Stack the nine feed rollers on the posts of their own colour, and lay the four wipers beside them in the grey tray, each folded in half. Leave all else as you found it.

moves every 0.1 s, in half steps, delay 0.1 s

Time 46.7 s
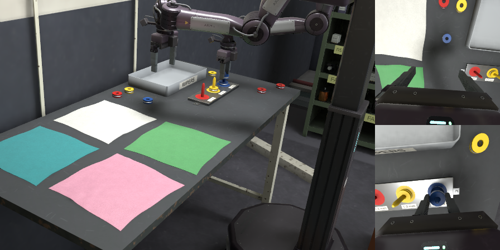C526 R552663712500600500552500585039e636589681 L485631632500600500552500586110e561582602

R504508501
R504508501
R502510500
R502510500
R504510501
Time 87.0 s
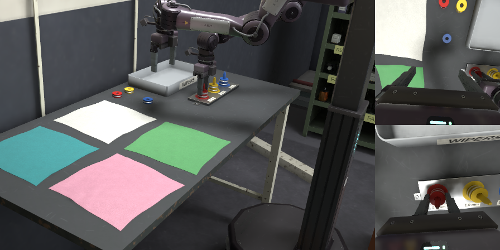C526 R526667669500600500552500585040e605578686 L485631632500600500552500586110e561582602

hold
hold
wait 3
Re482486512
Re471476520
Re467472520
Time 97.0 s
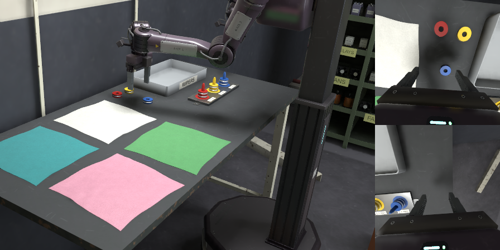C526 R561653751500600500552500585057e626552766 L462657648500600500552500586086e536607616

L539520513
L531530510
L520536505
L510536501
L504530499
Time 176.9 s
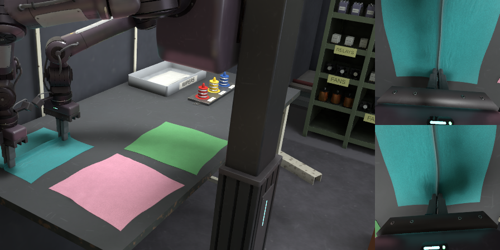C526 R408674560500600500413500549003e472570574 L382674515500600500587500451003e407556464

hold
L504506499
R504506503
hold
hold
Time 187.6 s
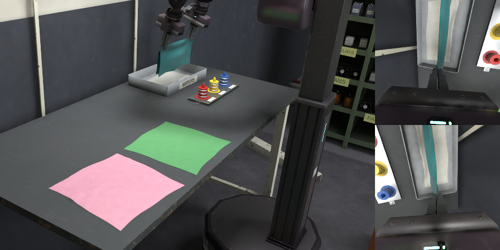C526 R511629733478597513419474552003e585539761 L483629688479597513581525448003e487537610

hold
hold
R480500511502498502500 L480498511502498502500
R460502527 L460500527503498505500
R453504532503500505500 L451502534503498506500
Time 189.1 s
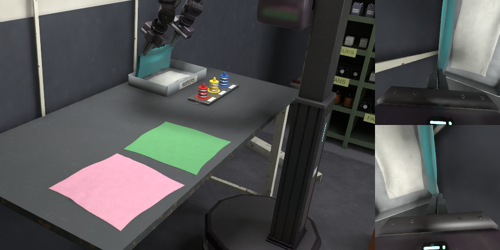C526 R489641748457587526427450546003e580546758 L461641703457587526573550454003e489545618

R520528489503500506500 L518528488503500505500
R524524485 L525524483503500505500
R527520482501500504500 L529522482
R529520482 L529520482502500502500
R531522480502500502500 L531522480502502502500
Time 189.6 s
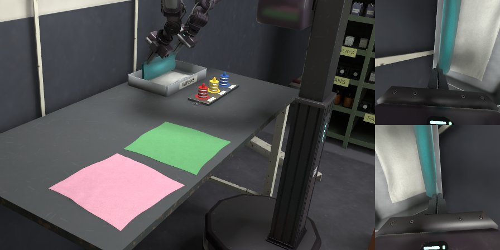C526 R494649745453583528430445545003e583551759 L466649700453584529571555456003e489549616

R531522482502500502500e500508498 L531522482502502502500
R529524482502500502500 L527524482502500502500
R527524484502500502500 L525524483e505512507
R527524484 L527524484500500502500
R525522483 L527522484
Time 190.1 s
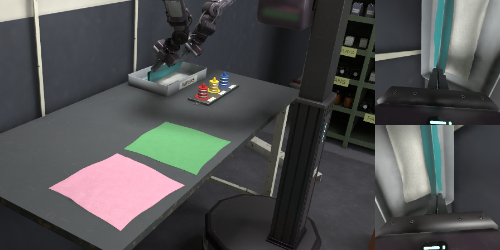C526 R502656740451582530431443544003e585553760 L473656695452582530570557456003e489553614

R524522485 L525522483
R524520485 L522520485
R522520487 L522520485
R520518487 L522518487
R520516487 L520518487
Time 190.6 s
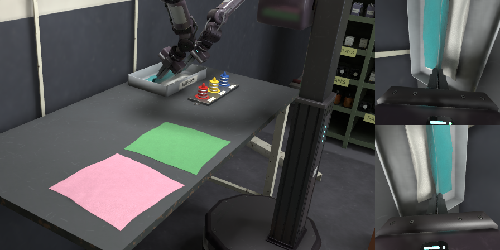C526 R508662736451582530431443544003e586557759 L480662691451582530569557456003e489556614

R520516489 L518516488
R516514490 L516514490
R511508493 L509508493
hold
hold
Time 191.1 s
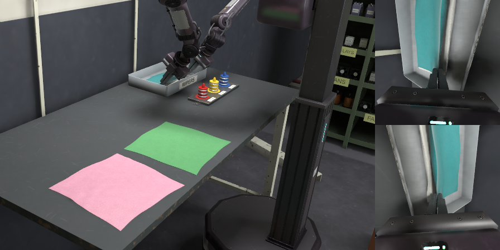C526 R512666734451582529431443544003e587559759 L484666689451582530569557456003e490559614

hold
R500498500502500500523 L500498498500500500523
hold
hold
R502498498 L502498498
hold
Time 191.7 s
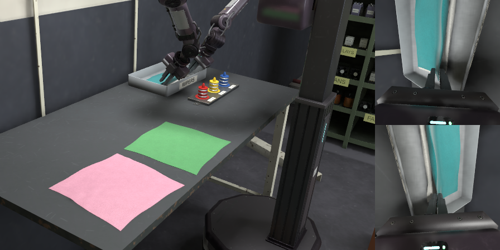C526 R512666734451582530431442543010e587559759 L484666689451582530569557456018e490559614

hold
hold
hold
R507488495498500500500 L507488495
R514476490 L513476492
R520468489 L520468489e495486493
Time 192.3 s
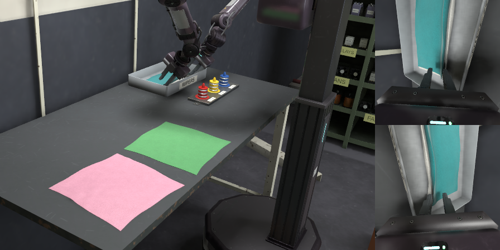C526 R513665733451582529431443544026e587559759 L484665688451582530569557456026e490558613

R520466487498500498500e507484507 L522468487500500498500e495484493
R518464488495502493500 L518464488497498494500
R516464488492500487520 L516464488492498487520
R511464491489500480500 L511464491488500482500
R505466493487500478500 L505466493487500478500
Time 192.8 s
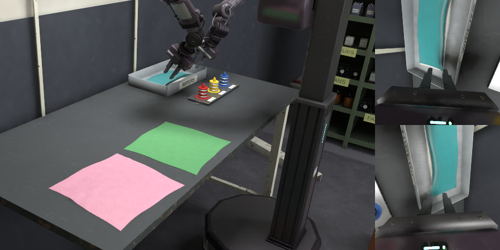C526 R517656730457587525427450547026e591555762 L489656685457587526573550454026e488555610

R503474492487500476500 L503474490485500476500
R501482490485500474500 L502484488483500475500
R500488488485500474500 L500488486485498476500
R498492486487498476500 L502490484485498476500
R496494485487496476500 L503492480487498476500
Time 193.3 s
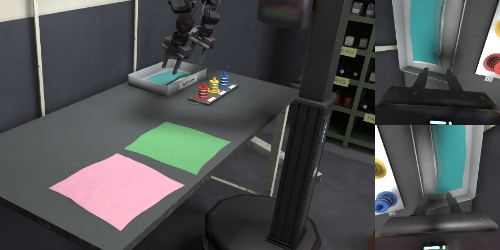C526 R517650728479597513418475552046e587551761 L489650683478597513582526450046e487551609

R494494485485496476500 L501494478487496476500
R494494483485496476500 L499496476485494476500e500492512
R492496483489496480500e457496472 L501498478487496478500
R495498489493496489500 L500498488494498487500
L501498494
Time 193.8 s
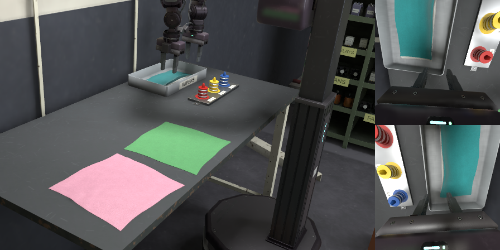C526 R515649724499600500413499550046e577551755 L489649678499600501587501451046e487549610

hold
R504498499500500500500
hold
hold
hold
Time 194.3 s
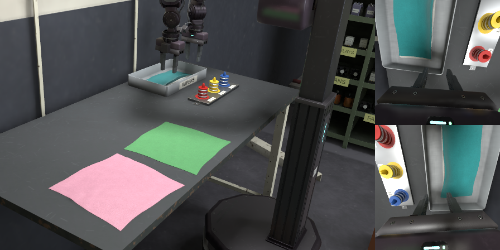C526 R515649724500600500413500549046e576550754 L489649677500600501587501451046e487549610

hold
L502500500
hold
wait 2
B499502500
B496506500
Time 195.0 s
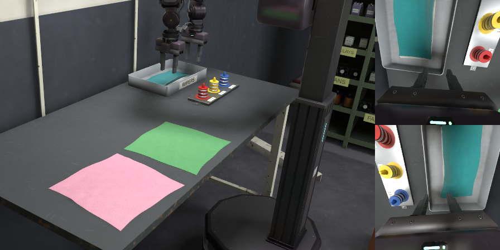C526 R515649724500600500413500549046e576550754 L489650677500600501587501451046e487549610

L501498496 B492513500
B488520500
L501498492500500500500 B484527500
B480532501
B477538501
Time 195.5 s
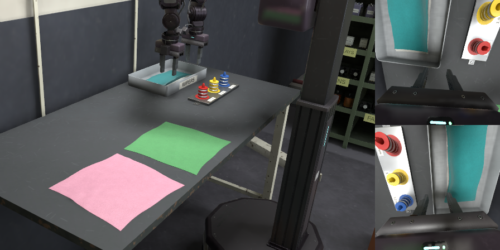C526 R515650715500600500413500549046e576550745 L489650668500600500587500451046e487549600

B474543500
B471547500
B469551500
B467554500
B465557500
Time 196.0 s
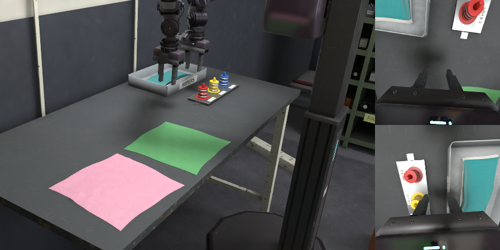C526 R515649686500600500413500549046e576550716 L489650640500600500587500451046e487549572

L501498496 B464559501
B464560501
B464560500
B464559500
B464558500
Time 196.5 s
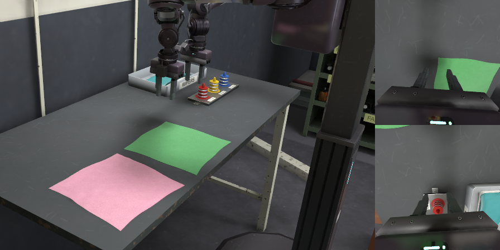C526 R515649647500600500413500549046e575550678 L488649601500600501587500451046e487549534

B466556500
B468553500
B470550500
B472546501
B475541500
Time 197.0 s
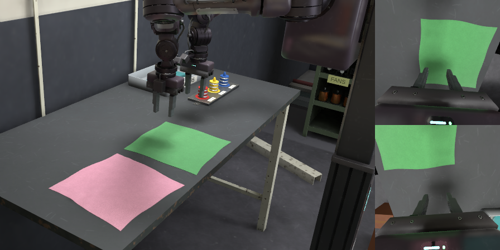C526 R514649612500600500413500549046e575550643 L488649565500600501587500451046e487549498

B478535500
B481530500
B485524500
B490517500
B494510500
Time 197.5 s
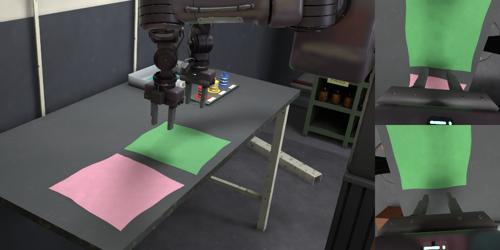C526 R514649590500600500413500549046e575550621 L488649543500600501587500451046e487549476

B497504500
hold
hold
hold
hold
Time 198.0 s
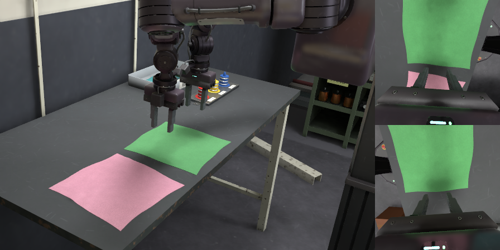C526 R514650587500600500413500549046e575550618 L488650541500600500587500451046e487549473

hold
hold
hold
hold
R502504498 L502504498
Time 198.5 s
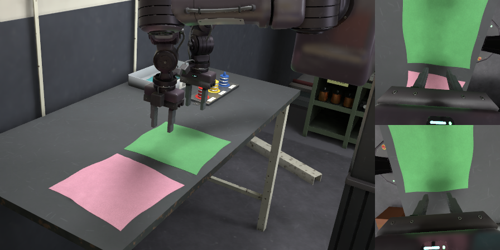C526 R514649587500600500413500549046e575550618 L488650540500600500587500451046e487549473

R504512499 L504512499
R504524499 L506524497
R504536499 L506536497
R504546499500498500500 L508546497500498500500
R506552499 L508550499
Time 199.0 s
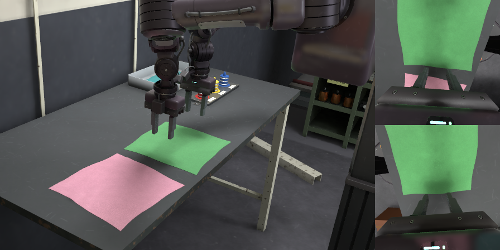C526 R515656587500600500413500549046e575553617 L489656540500600500587500451046e487552474

R506552499 L508552497
R506552499502498500500 L506552497
R504546499 L504546499500498500500
R502538498 L504540499
R502528498 L502528498
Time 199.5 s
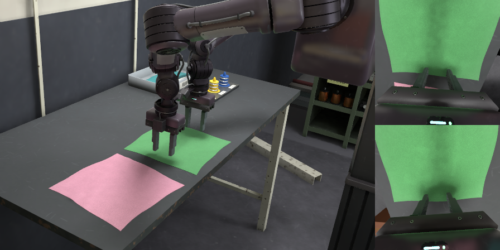C526 R516670587500600500412500547046e573561613 L490670540500600500588500453046e490560477

R502516498 L502516498
R502506498
hold
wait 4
R502498500
L502496500
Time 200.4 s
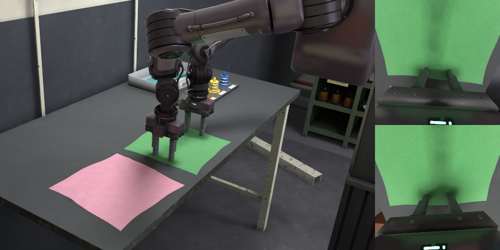C526 R516674587500600500412500548046e573563612 L491674540500600500588500453046e491562478

hold
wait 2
R502500498 L502500498
R502504498 L502502498
R502506498 L502502498
R502508498
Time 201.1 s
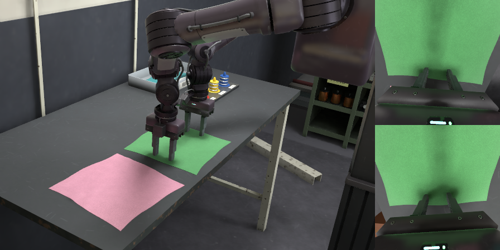C526 R516674587500600501412500548046e573563611 L491674540500600500588500453046e491562478

L502502498
hold
R502508498498500500490 L500502500500500500460
R502508498498500500490 L500500500500500500490
R502508498500500502490 L500502500500500500490
